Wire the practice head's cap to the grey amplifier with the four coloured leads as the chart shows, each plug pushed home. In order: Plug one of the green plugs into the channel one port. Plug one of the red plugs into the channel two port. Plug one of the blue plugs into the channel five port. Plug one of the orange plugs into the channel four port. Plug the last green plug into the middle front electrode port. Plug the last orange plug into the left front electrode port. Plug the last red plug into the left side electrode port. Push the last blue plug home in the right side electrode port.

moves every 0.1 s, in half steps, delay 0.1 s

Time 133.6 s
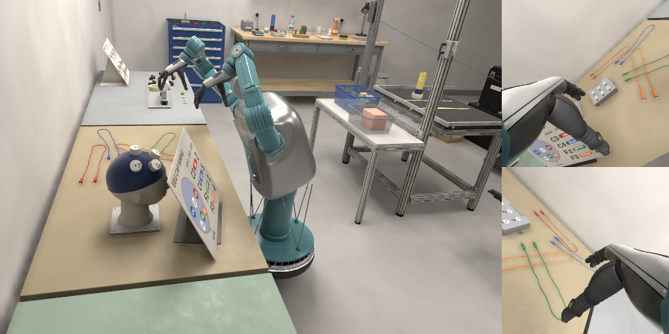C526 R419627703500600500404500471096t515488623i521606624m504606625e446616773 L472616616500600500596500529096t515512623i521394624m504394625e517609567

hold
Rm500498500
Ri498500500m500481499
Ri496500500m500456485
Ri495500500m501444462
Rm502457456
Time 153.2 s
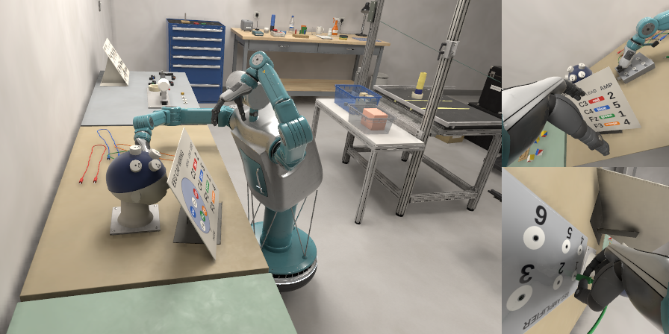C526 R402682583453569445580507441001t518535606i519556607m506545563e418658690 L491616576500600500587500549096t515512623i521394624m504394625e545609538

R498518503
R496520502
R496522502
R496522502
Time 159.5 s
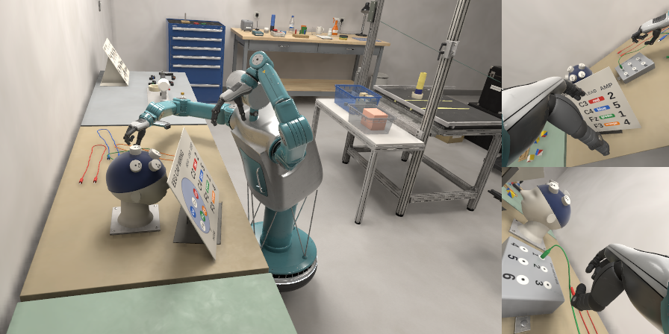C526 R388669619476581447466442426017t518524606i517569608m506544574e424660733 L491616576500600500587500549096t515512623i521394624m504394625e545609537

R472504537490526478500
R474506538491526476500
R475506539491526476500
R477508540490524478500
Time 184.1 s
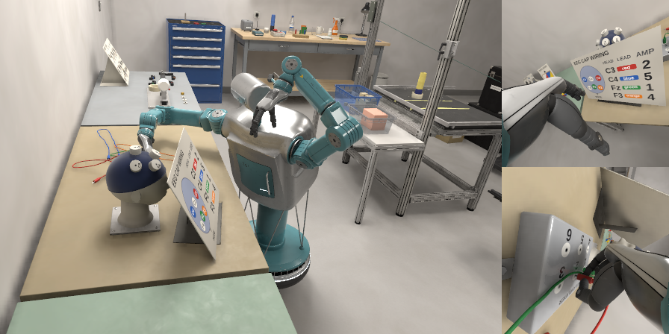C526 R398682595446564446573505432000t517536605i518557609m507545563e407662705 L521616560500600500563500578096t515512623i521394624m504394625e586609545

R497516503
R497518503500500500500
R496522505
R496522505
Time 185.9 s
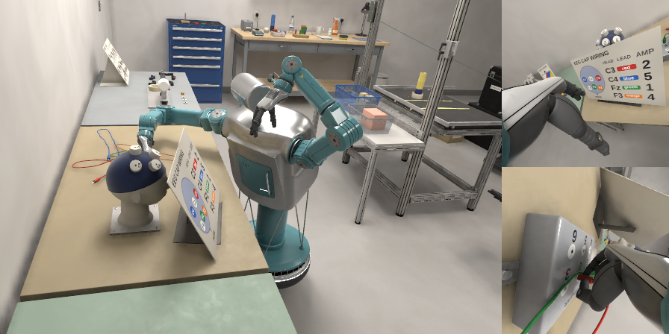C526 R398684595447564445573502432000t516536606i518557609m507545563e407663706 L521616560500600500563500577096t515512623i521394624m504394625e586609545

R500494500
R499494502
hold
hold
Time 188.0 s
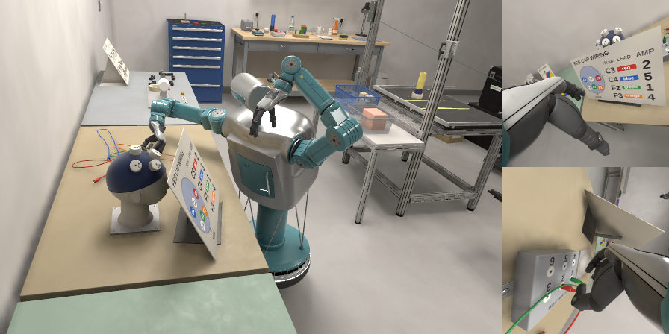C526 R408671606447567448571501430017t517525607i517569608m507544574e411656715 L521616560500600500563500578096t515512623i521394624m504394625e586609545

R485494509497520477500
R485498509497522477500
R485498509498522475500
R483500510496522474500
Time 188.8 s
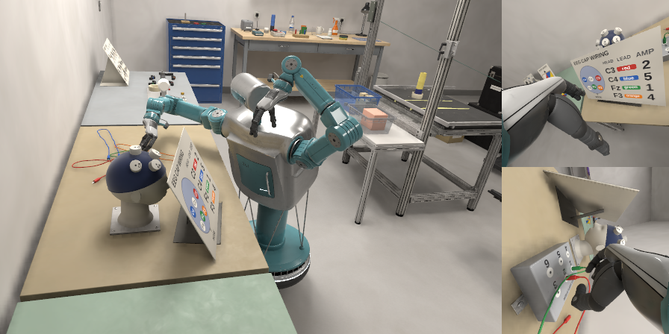C526 R401670611460582459540476412017t517525607i517569608m507544574e415653721 L521616560500600500563500577096t515512623i521394624m504394625e586609545

R482502512495524476500
R481504514495522476500
R481504514495522476500
R480504516496524474500
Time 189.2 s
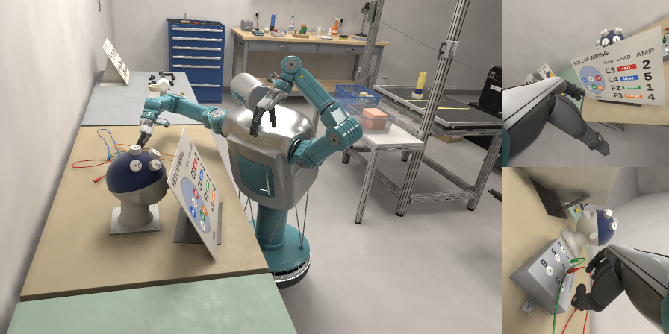C526 R398671614468587462521467408017t517525607i517569608m507544574e416652723 L521616560500600500563500577096t515512623i521394624m504394625e586609545

R480504516496522474500
R480504517495522476500
R480504517495524476500
R481504520495524476500e512500514
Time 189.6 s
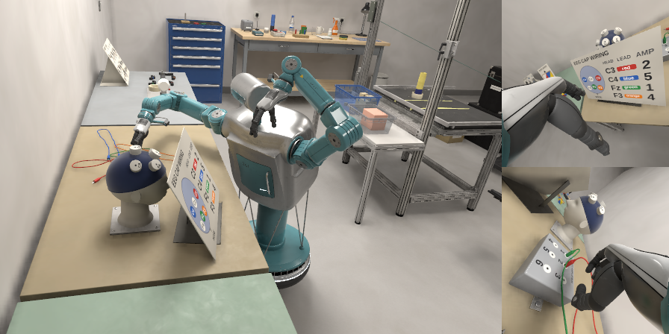C526 R394672618479591463496461408017t517525607i517569608m507544574e420649727 L521616560500600500563500577096t515512623i521394624m504394625e586609545

R481504520495522476500e513496514
R478504521495522476500e513492514
R478506521496522474500
R479504524493522475500
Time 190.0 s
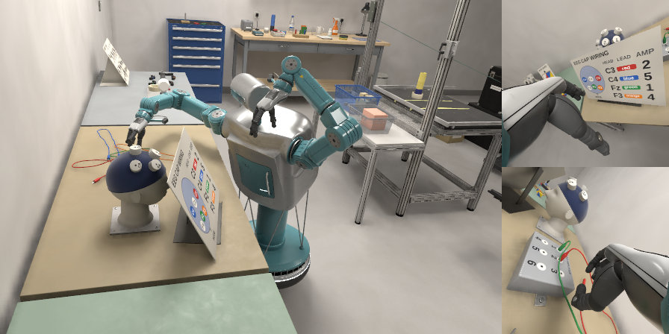C526 R391673622488592462476461411017t517525607i517569608m507544574e422649729 L521616560500600500563500577096t515512623i521394624m504394625e586609545

R479506524495522476500
R478506526495522476500
R478506527496522474500
R477506529493522475500
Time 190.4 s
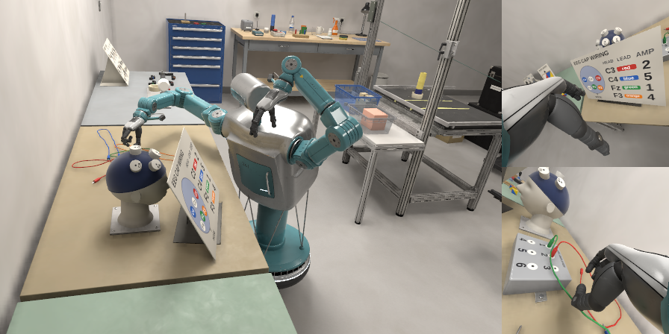C526 R386674628500591459452464420017t517525607i517569608m507544574e426646733 L521616560500600500563500577096t515512623i521394624m504394625e586609545

R479508530493522475500
R478508532495522476500
R478508532495522476500
R477508534493520475500
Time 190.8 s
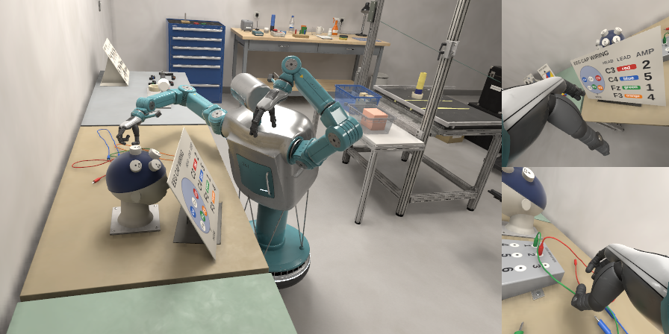C526 R382676634510588453433471431017t517525607i517569608m507544574e430644736 L521616560500600500563500577096t515512623i521394624m504394625e586609545

R476508536493520475500
R476508536495520476500
R477510538494520478500
R477512540494518478500
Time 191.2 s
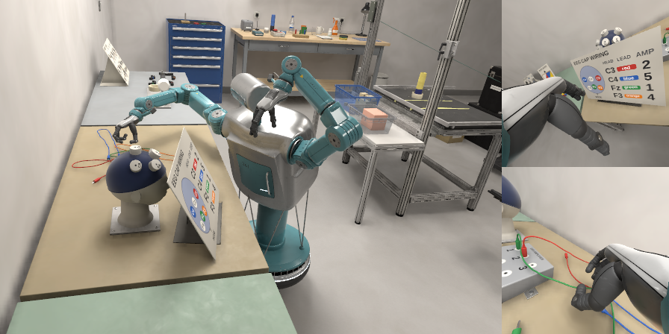C526 R377677641518583447419481444017t517525607i517569608m507544574e433643738 L521616560500600500563500577096t515512623i521394624m504394625e586609545

R477512540494518478500
R477516540494516478500
R479520539493516480500
R480526537494514482500
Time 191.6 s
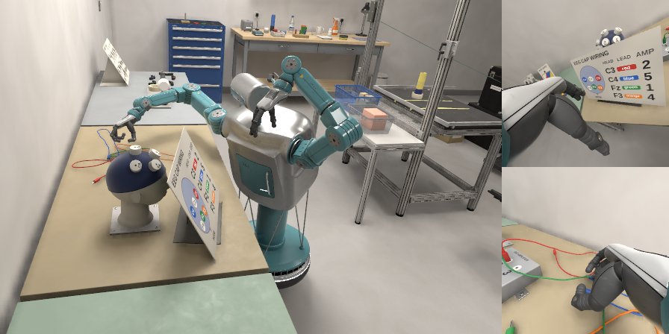C526 R372680650524576440411493455017t517525607i517569608m507544574e435644740 L521616560500600500563500577096t515512623i521394624m504394625e586609545

R483530534495512485500
R489528521498506490500
R497520507
R500512500
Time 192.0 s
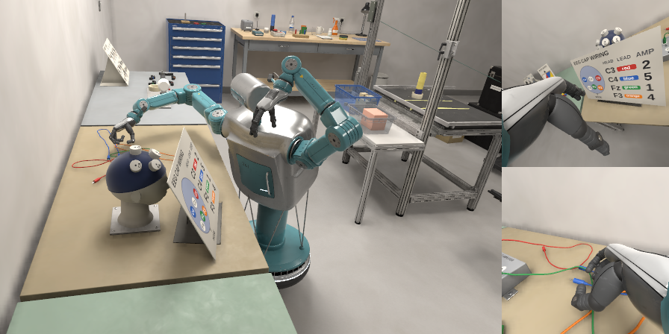C526 R370685656526572436408500462017t517525607i517569608m507544574e436645741 L521616560500600500563500577096t515512623i521394624m504394625e586609545

hold
hold
hold
hold
R490506478500502500500
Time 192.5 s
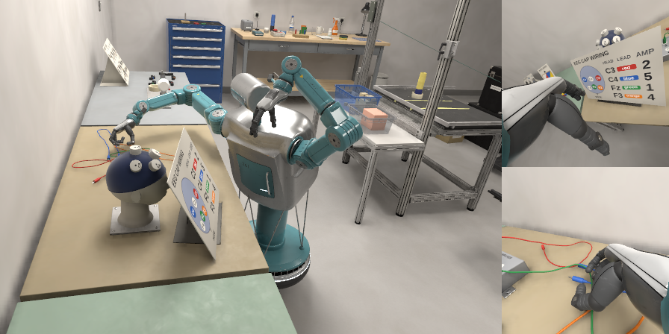C526 R370687656526572436408500462017t517525607i517569608m507544574e436645740 L521616560500600500563500578096t515512623i521394624m504394625e586609545

R481514457
R482532455500502500500
R487546469500504500500
R492544483
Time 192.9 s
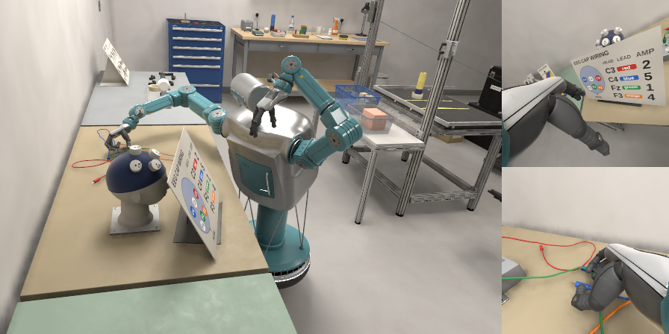C526 R366691648526572436407500463017t517525607i517569608m507544574e430646737 L521616560500600500563500578096t515512623i521394624m504394625e586609545

R496532494
R500520500
R502522501
hold
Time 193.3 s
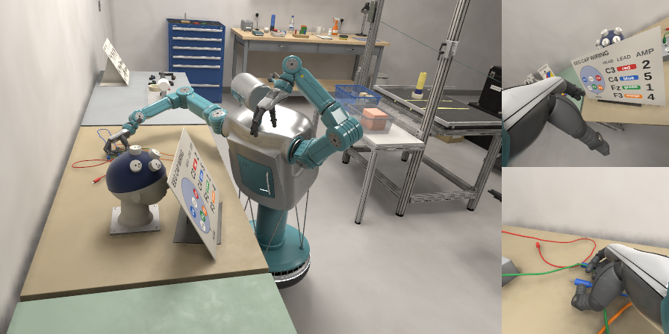C526 R365696647523572435407498464016t517525607i518568607m507544574e428648735 L522615560500600500563500577096t515512623i521394624m504394625e586609545

Ri498501501
hold
Ri498502502
Ri498502502
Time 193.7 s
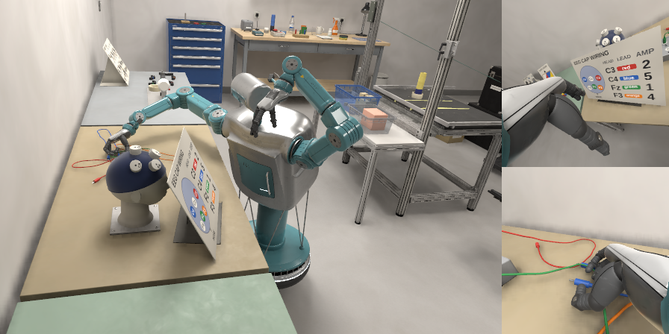C526 R365696647523572434407497464016t517525607i518568607m507544574e428648735 L522616560500600500563500578096t515512623i521394624m504394625e586609545

Ri497502502
hold
hold
R504514500
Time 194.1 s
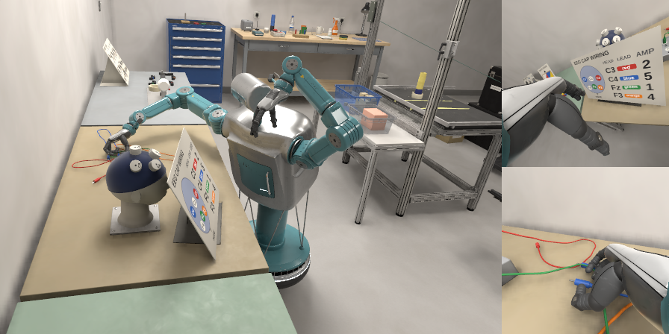C526 R365696647522572434407497464017t517525607i517569607m507544574e428648735 L522616560500600500563500578096t515512623i521394624m504394625e586609545

R504508500t500503500i499498501
R503506499t500505500i500496501
R502508501i500495500
Ri501495500
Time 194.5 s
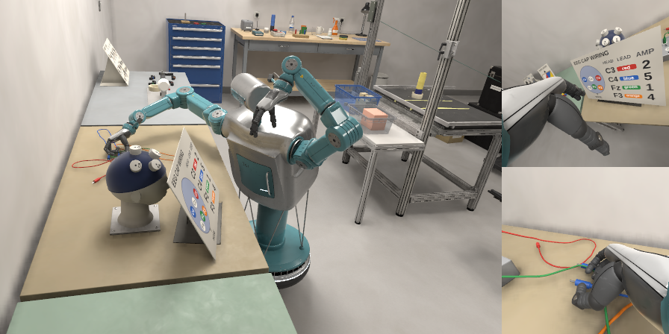C526 R365695647523572435407498464012t517528607i517566608m507544574e428647735 L521616560500600500563500577096t515512623i521394624m504394625e586609545

Rt500502500i500495500
Ri500495500
Rt500502500i500496501
Rt500503500i500496501
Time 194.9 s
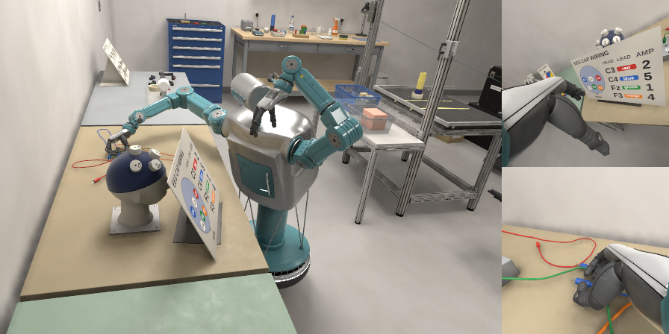C526 R366696647524572435407499464005t517531607i518558607m507544574e428648735 L521616560500600500563500577096t515512623i521394624m504394625e586609545

Rt500504500i500496501
Rt501504499i501495500
Rt500501500i500499500
Rt501504497i501496497m500500499
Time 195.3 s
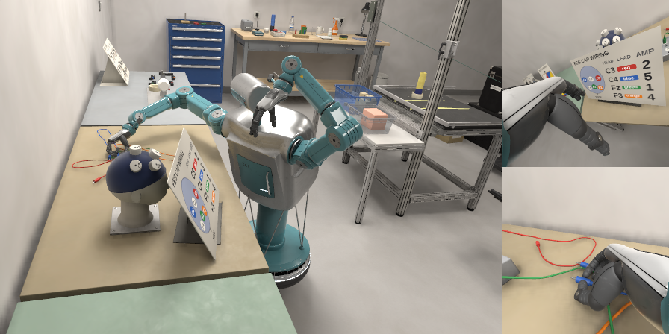C526 R366696647525572435407500464002t518533607i519556609m507544574e428648735 L521615560500600500563500577096t515512623i521394624m504394625e586609545

Rt500507496i501493495m500500497
Rt500505497i501494497
Rm500500497
R498498499m500500497
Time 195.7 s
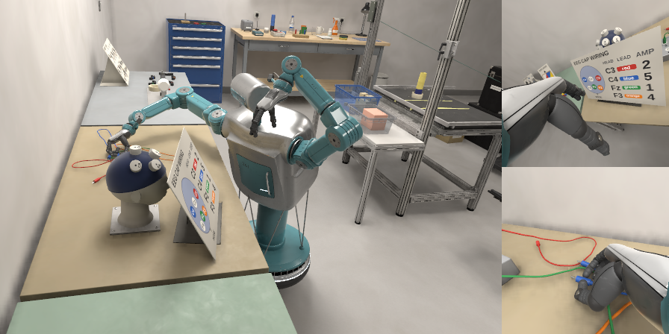C526 R366696647525572435407500464001t518533607i518556609m507544572e428648735 L521615560500600500563500577096t515512623i521394624m504394625e586609545

R496496500m500500497
R496490500
R498484499m500500497
R500478500
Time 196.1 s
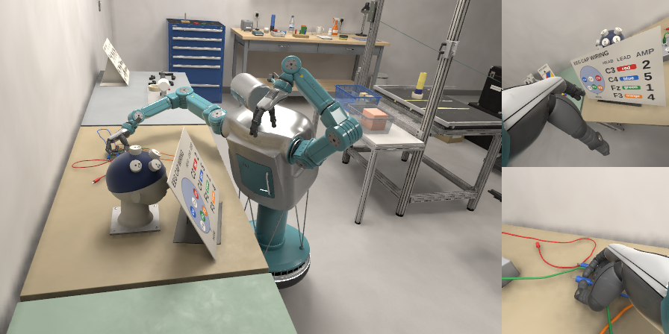C526 R365695647525572435407500464001t518533607i518556609m507544569e428648735 L521616560500600500563500577096t515512623i521394624m504394625e586609545

R500472500
R500464500m500500497
R500464500
R500472500
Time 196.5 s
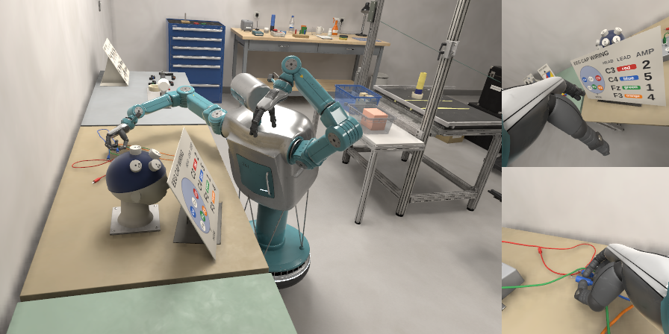C526 R365688647525572435407500464002t518533607i518556609m507544566e429646735 L521616560500600500563500578096t515512623i521394624m504394625e586609545

R500480500m500501498
hold
hold
hold
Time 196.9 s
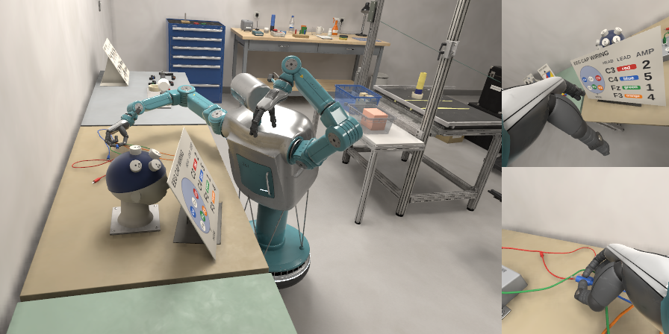C526 R365685647525572435407500464002t518533607i518556609m507545563e429646736 L521616560500600500563500577096t515512623i521394624m504394625e586609545

hold
hold
R503522499
R505542498502498501500
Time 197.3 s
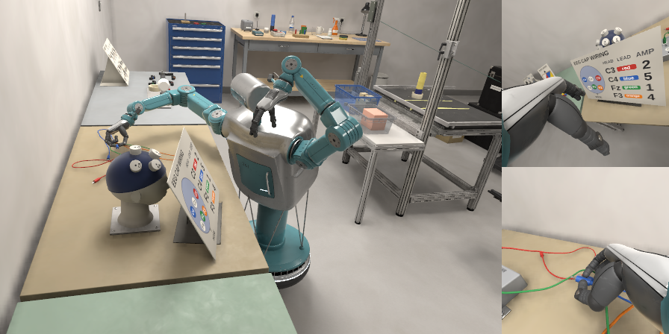C526 R365686647525572435407500464002t518533607i518556609m507545563e429646736 L521616560500600500563500577096t515512623i521394624m504394625e586609545

R503548499
R500544500
R500534500
R502524501
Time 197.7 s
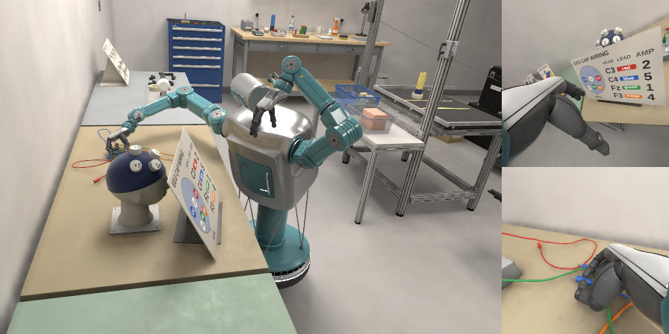C526 R366696647525573436407500463002t518533607i518556609m507545563e428647735 L521616560500600500563500577096t515512623i521394624m504394625e586609545

R500512500
hold
Rt500506497i501493496
Rt501507497i502492496
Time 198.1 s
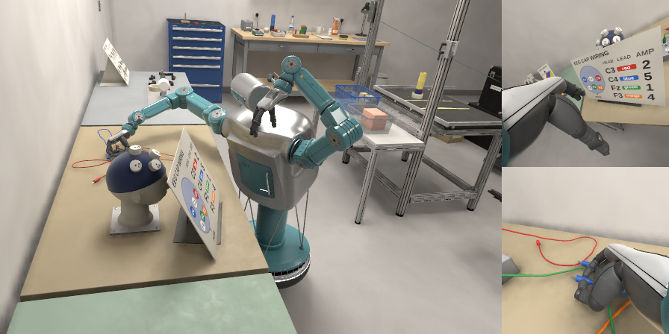C526 R365697646525573436407500463002t518534607i518556609m507545563e428648735 L521616560500600500563500577096t515512623i521394624m504394625e586609545

Rt501508496i502491495
Rt501509496i502490495
Rt500510495i501489494
hold
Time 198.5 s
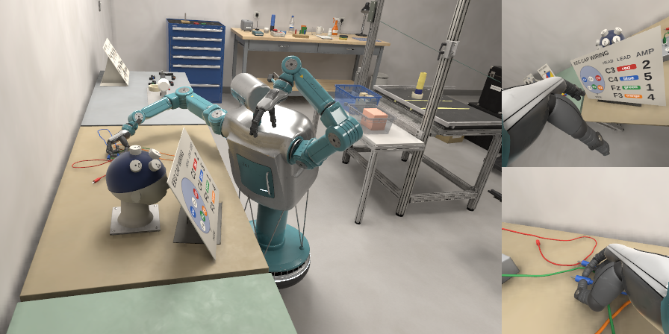C526 R365697647525573436407500463002t518534607i519555609m507545563e428648735 L521616560500600500563500577096t515512623i521394624m504394625e586609545

R502504501i502490494
Rt500504498i501498496m500499504
Rt499495499i499508498m499499506
Rt499492500i498513499m499499510
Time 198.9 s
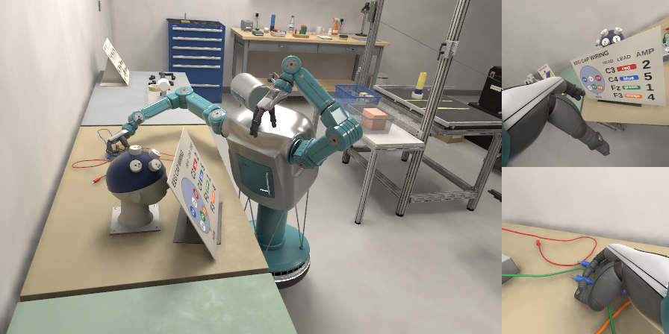C526 R366697647525573436407500463002t518534606i519557607m507544566e428648735 L521616560500600500563500578096t515512623i521394624m504394625e586609545

Rt499490500i498514500m500498505
Ri499509500m500499504
Rt500497500i499505500m500500503
Ri500502500
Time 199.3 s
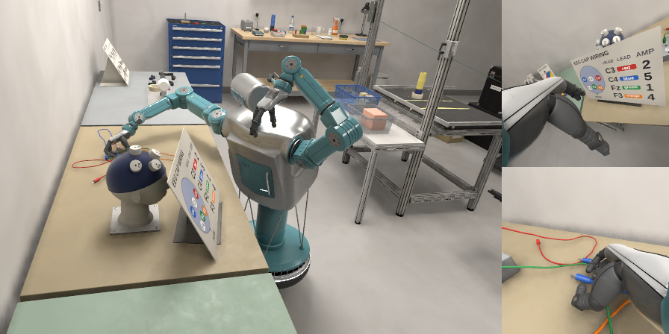C526 R366697647525573436407500463017t517524606i517570607m506543573e428648735 L521616560500600500563500577096t515512623i521394624m504394625e586609545

R501488503i500499500m500501503
R505464509
R512448523
R521456542m500500499e538490529
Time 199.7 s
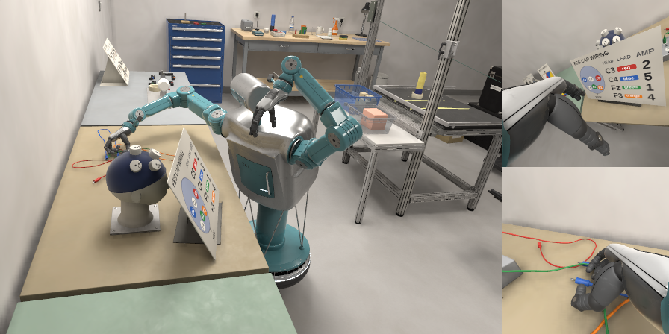C526 R367691649525573436407500463017t517524606i517570607m506544575e430645737 L521616560500600500563500578096t515512623i521394624m504394625e586609545

R524474545
R515490526
R504498506501500498500
hold
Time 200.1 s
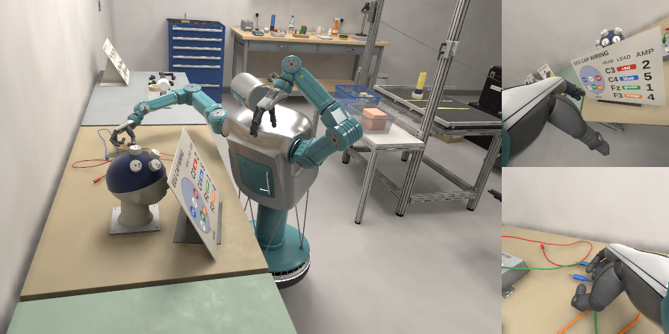C526 R370687655525573436407500463017t517524606i517569607m506544574e436645741 L521616560500600500563500578096t515512623i521394624m504394625e586609545

hold
R500500500
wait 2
R490504478
R480512459
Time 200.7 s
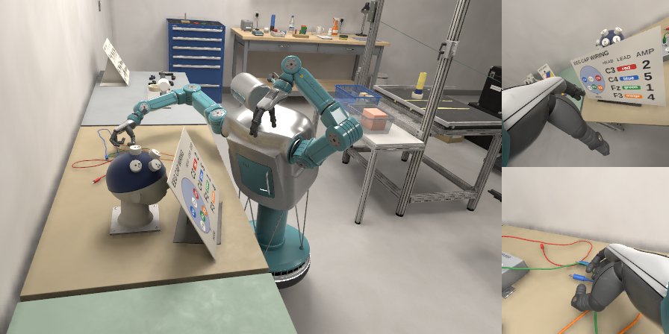C526 R369688653525573436407500463017t517524606i517569607m506544574e434645740 L521615560500600500563500577096t515512623i521394624m504394625e586609545

R479530458498500499500
R485542470497502501500
R492540483
R496532494
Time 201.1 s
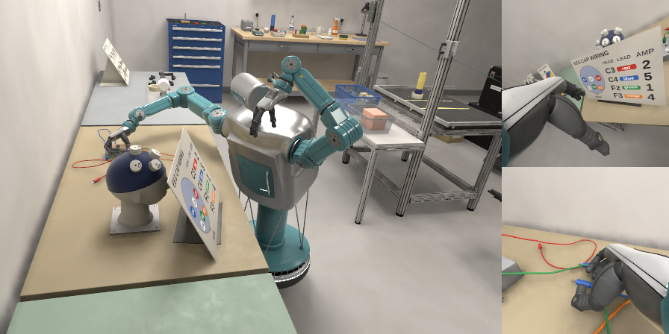C526 R366695646525572435407500464017t517524606i517569607m506544574e428647735 L521616560500600500563500577096t515512623i521394624m504394625e586609545

R498520499
R500512500
hold
hold
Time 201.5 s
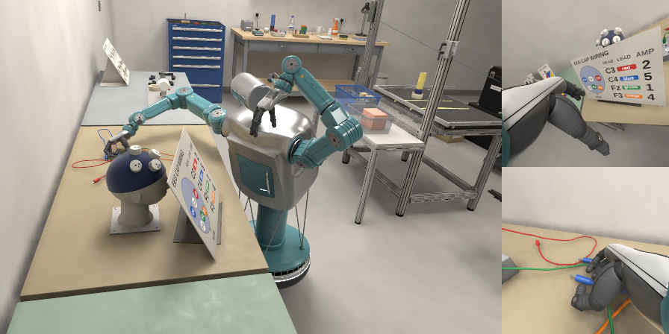C526 R366698646524572435407499464017t517524606i517569607m506544574e428648735 L521615560500600500563500577096t515512623i521394624m504394625e586609545

hold
Rt500501500
hold
hold
Rt500505500i500495500
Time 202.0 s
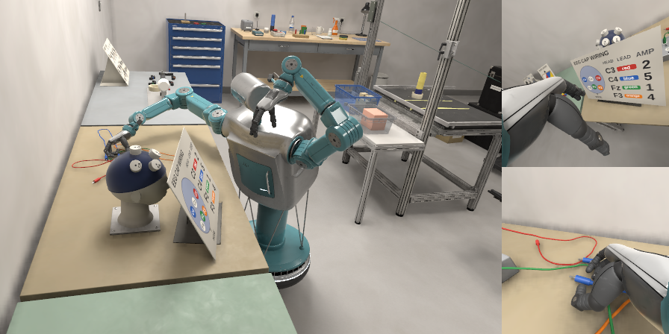C526 R366698646524572435407499464017t517525606i517569607m506544574e428648735 L521616560500600500563500577096t515512623i521394624m504394625e586609545

hold
hold
Rt500502500i500495500
Ri500495500
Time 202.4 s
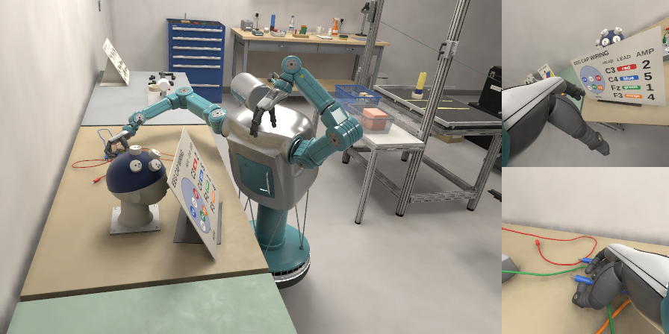C526 R366698646524572435407499464010t517529606i517566608m506544574e428648735 L521616560500600500563500578096t515512623i521394624m504394625e586609545

Rt500502500i501495500
Rt500503500i501495500
Rt500503500i501495500
Rt500498500i500495500
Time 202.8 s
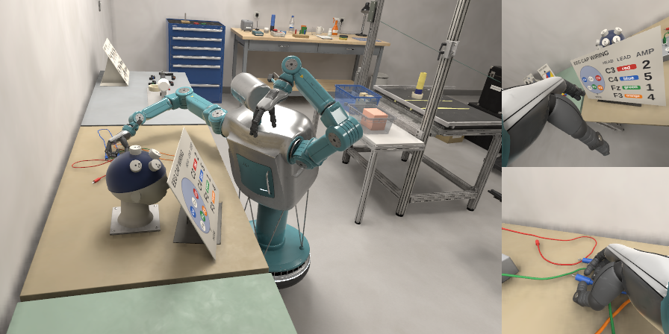C526 R366698646524572435407499464007t518531606i518561608m506544574e428648735 L521616560500600500563500577096t515512623i521394624m504394625e586609545

Ri500494500
Ri501494500
Ri501494499
Ri501494499
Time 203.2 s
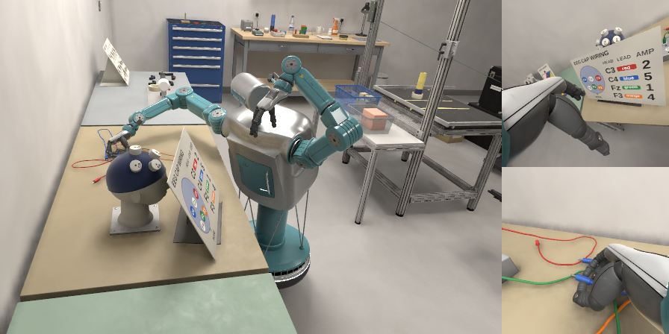C526 R366698646524572435407499464005t517529606i518556609m506544574e428648735 L521616560500600500563500577096t515512623i521394624m504394625e586609545

Ri500498499
Rt500505498i500496497m500500499
Rt500509497i501493495m500500497
Rt501511496i502491494
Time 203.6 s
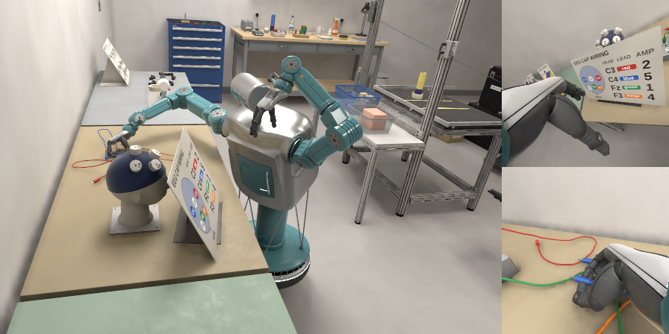C526 R366698646524572435407499464003t518530606i519553608m506544573e428648735 L521616560500600500563500577096t515512623i521394624m504394625e586609545

Ri502490494m500500497
Rt501509496i502489494m500500497
R500502500m500500497
R500496500t500509495i501488493m500500497
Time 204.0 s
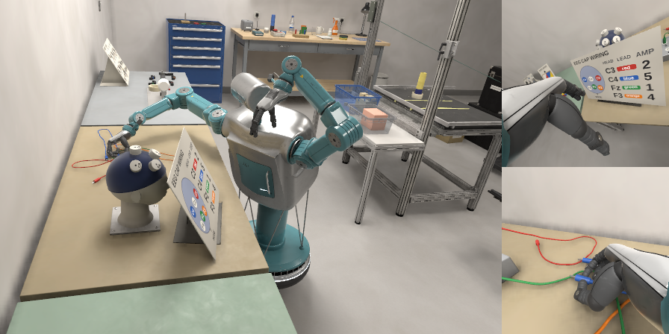C526 R366698646524572435407499464001t518533607i520554609m506544570e428648735 L521616560500600500563500577096t515512623i521394624m504394625e586609545

R500490500
R500482500t500508496m500500497
R500472500t500505497i499491495m500500497
R500466500t500504497i499492495m500500497
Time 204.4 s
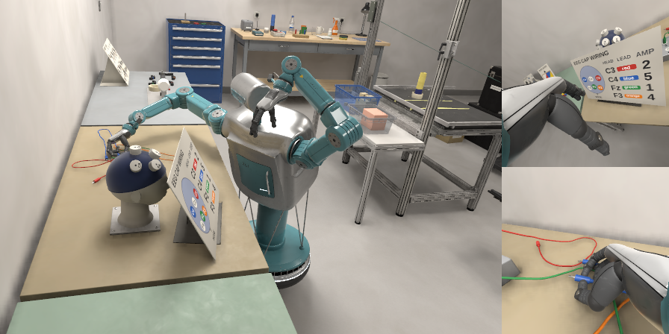C526 R366695646525572435407500464001t517533607i521554610m506544566e428647735 L521616560500600500563500578096t515512623i521394624m504394625e586609545

R500464500t501504497m500500497
R500466500m500501498
R500474500
R500486500
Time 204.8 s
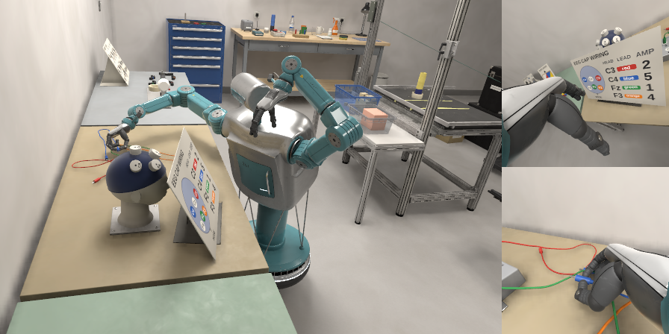C526 R366688647525572436407500464001t518533607i519554610m506545563e429646736 L521616560500600500563500578096t515512623i521394624m504394625e586609545

hold
hold
hold
hold
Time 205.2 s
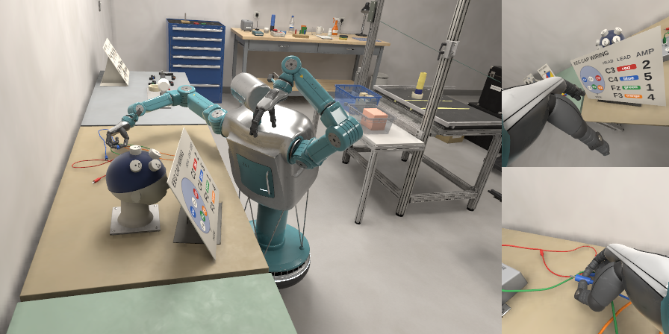C526 R366686647525572435407500464001t518533607i519554610m506545563e429646736 L521616560500600500563500577096t515512623i521394624m504394625e586609545

hold
R500492500501500498500
R502484496
R510478487503494503500
R520478478505486509500
